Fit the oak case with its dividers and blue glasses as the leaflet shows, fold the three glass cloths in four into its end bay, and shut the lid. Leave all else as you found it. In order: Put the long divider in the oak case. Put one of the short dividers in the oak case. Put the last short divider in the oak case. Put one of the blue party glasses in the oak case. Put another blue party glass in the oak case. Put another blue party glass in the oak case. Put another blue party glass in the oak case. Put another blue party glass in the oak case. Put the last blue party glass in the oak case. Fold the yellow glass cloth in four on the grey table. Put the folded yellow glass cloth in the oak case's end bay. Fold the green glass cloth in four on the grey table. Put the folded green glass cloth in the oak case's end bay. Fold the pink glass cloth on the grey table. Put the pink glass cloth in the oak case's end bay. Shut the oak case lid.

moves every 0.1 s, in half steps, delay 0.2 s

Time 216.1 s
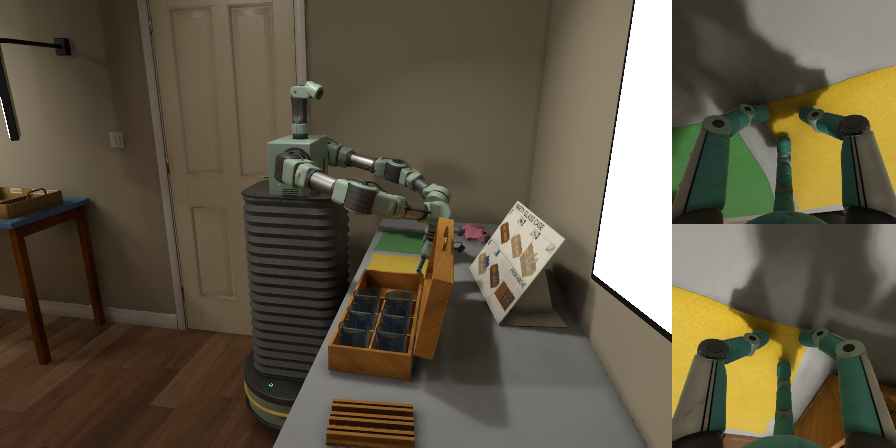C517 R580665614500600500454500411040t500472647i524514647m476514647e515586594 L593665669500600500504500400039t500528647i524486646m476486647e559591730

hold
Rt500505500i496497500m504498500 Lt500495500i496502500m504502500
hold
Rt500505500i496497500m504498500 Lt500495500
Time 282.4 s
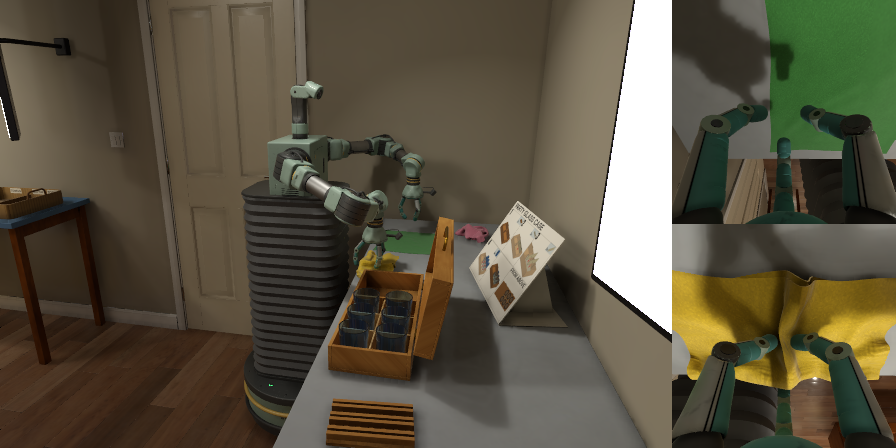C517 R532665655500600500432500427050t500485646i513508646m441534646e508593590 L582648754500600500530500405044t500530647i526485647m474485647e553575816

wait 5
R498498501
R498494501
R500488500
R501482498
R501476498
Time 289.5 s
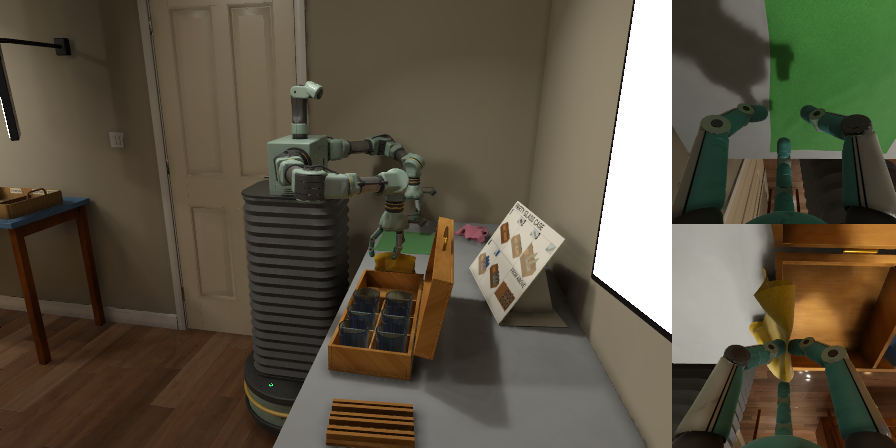C517 R542636597500600500432500426041t500494645i508508645m441534646e476571572 L582648754500600500530500405044t500530647i526485647m474485647e553575816

R483528440512502497500
R484530444515500496500
R485530448519500495500
R488532451519500495500
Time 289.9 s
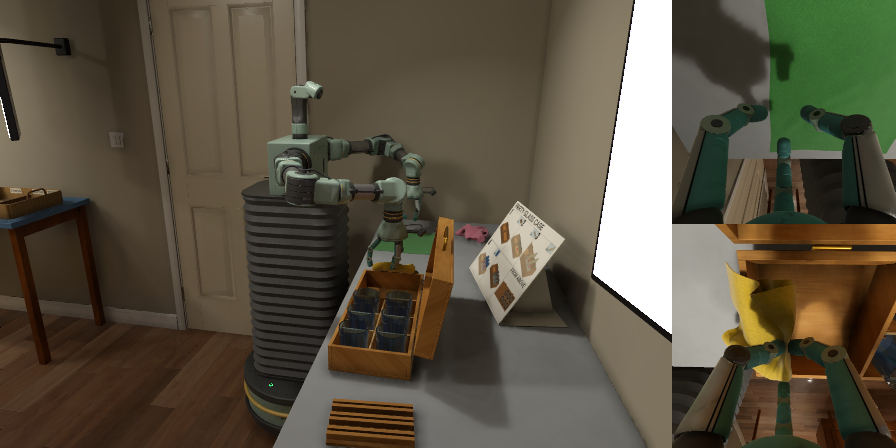C517 R540641589501600504432503427041t500494645i508508645m441534646e472573571 L582648754500600500530500405044t500530647i526485647m474485647e553575816

R489530455519500495500
R489526462517500495500
R491518469513500496500
R495512481510500497500
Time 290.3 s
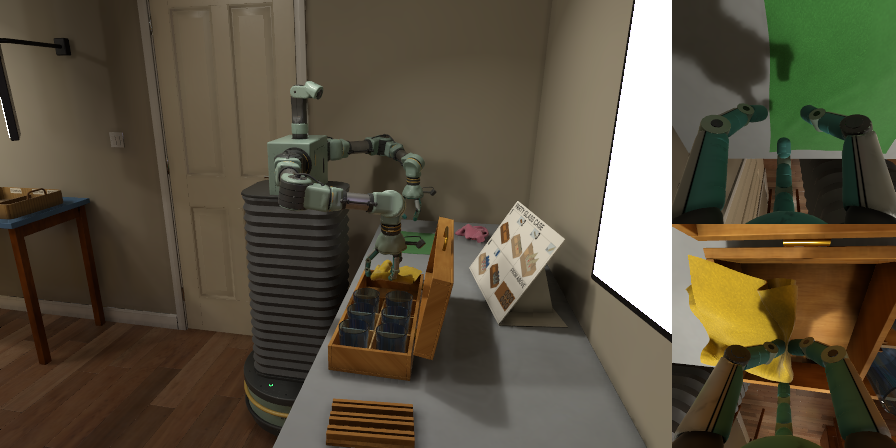C517 R538646580503599516432514428041t500494645i508508645m441534646e466576570 L582648754500600500530500405044t500530647i526485647m474485647e553575816

R495506491
R497502497
hold
hold
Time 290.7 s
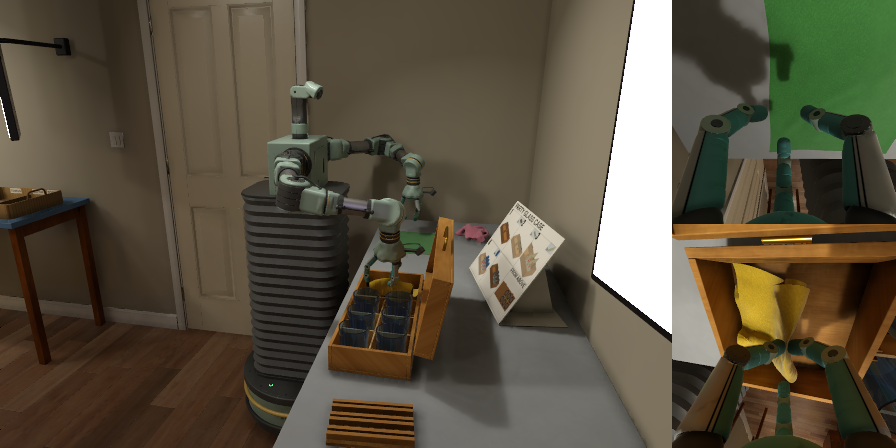C517 R538648578505598520432518429041t500494645i508508645m441534646e465577570 L582648754500600500530500405044t500530647i526485647m474485647e553575816

hold
hold
hold
R499494504
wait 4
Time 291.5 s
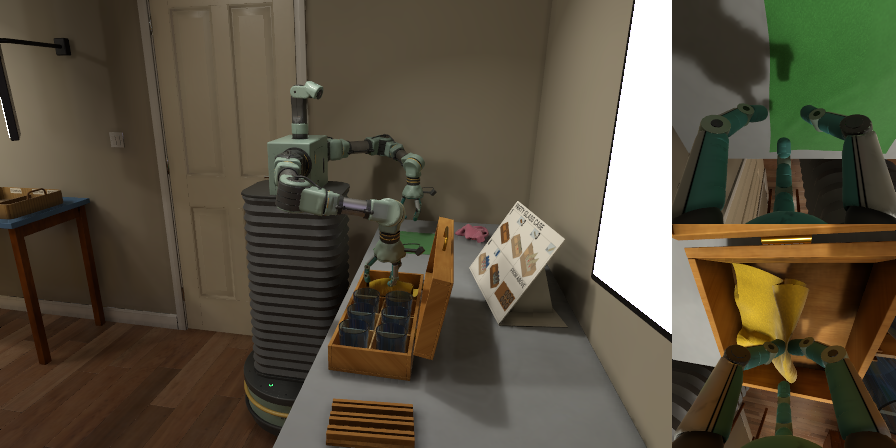C517 R538648578505598520432518429041t500494645i508508645m441534646e465577570 L582648754500600500530500405044t500530647i526485647m474485647e553575816

R498498499502500499500
R496498495
R496500485504500499500
R493500477
R492502471504500499500
R491506469506498498500
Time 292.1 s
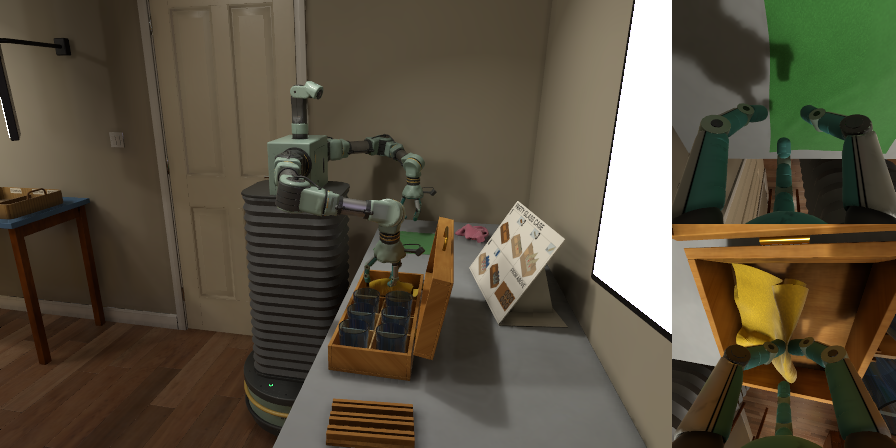C517 R538648577505598521432519429041t500494645i508508645m441534646e465577570 L582648754500600500530500405044t500530647i526485647m474485647e553575816

R492512473508500498500
R494518479508500498500
R497520488508500498500
R499522496506500498500
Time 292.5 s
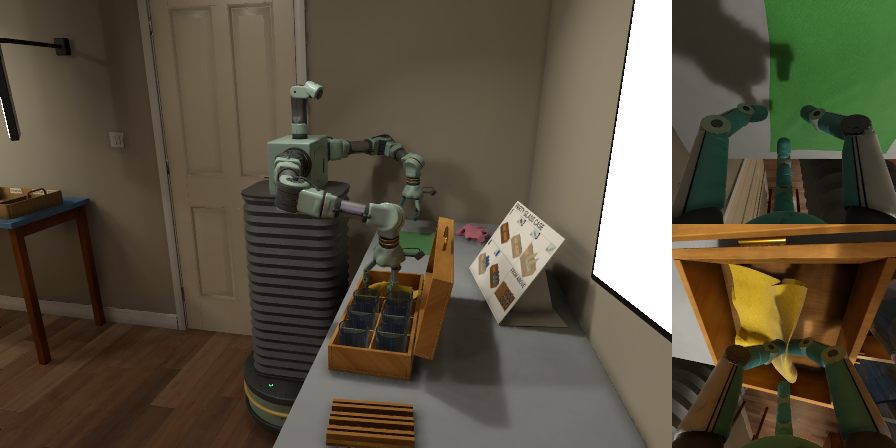C517 R537650572505597524433521429041t500494645i508508645m441534646e465578570 L582648754500600500530500405044t500530647i526485647m474485647e553575816

R498518501506500498500
R499512502
R499504502
hold
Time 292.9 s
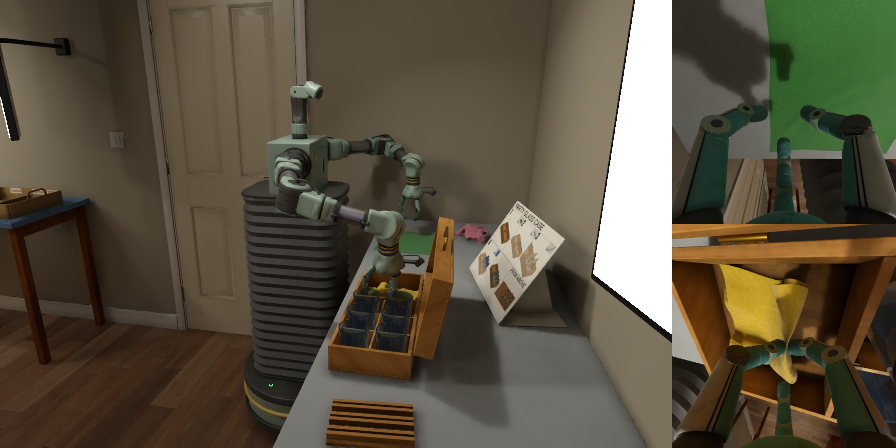C517 R536654571506596528433525430041t500494645i508508645m441534646e466579570 L582648754500600500530500405044t500530647i526485647m474485647e553575816

hold
hold
Rt500487502i509501502
hold
hold
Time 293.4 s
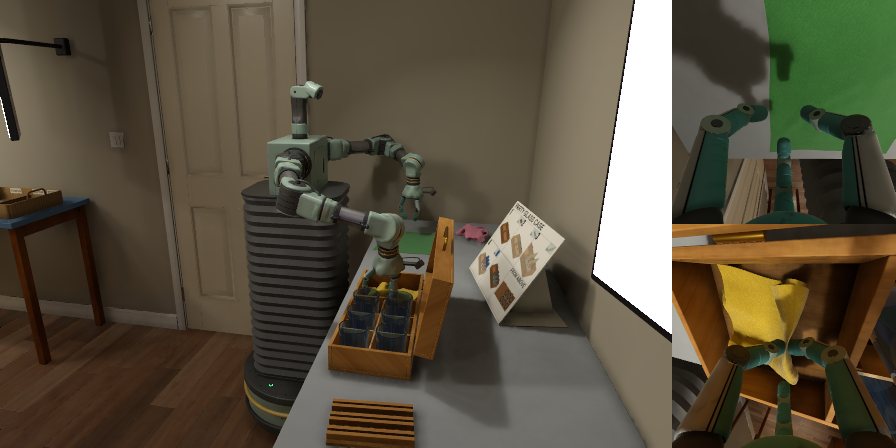C517 R536654571507596529433526430041t500494645i508508645m441534646e466580570 L582648754500600500530500405044t500530647i526485647m474485647e553575816

hold
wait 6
R499494502
R498490501
R497480497
